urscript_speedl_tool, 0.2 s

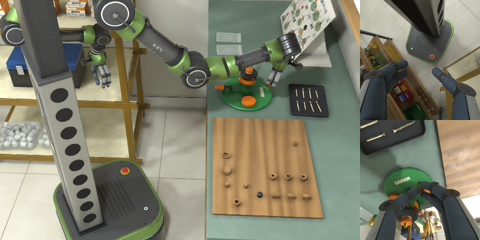R 352 1143 1407, -19 98 3, -30 -3 -95, 0, tips 0 -8 145, 12 9 146, -12 7 146. L -359 1292 1591, 10 92 -39, -63 36 69, 49, tips 0 34 146, 12 -32 146, -12 -33 147. Base. Camera 2118, -1 69 72, 100 1 0

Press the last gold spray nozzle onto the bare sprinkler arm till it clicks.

speedl(in_tool([0.011, 0.002, 0.025, 0.04, -0.11, -0.01]), a=5) # right
rq_move(255) # right
set_thumb([0.000, 0.007, -0.003]) # right
set_index([0.000, 0.000, 0.000]) # right
set_middle([0.000, 0.000, 0.000]) # right
speedl(in_tool([0.000, 0.000, 0.000, 0.00, 0.00, 0.00]), a=5) # left
rq_move(154) # left
set_thumb([0.000, 0.000, 0.000]) # left
set_index([0.000, 0.000, 0.000]) # left
set_middle([0.000, 0.000, 0.000]) # left
set_base([0.000, 0.000, 0.00])
